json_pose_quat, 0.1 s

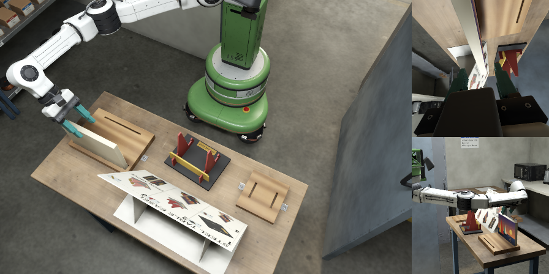R 922 -160 225, 3 58 -82, -100 5 0, 53. Base. Camera 1237 434 1090, -45 -23 -87, -43 90 -1
{"arm": {"position": [0.922, -0.160, 0.225], "rotation": [0.219, -0.658, 0.689, 0.210], "gripper": 0.053}, "base": [0.000, 0.000, 0.000]}

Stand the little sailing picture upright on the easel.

{"arm": {"rotation": [0.217, -0.658, 0.691, 0.207], "gripper": 0.054}}
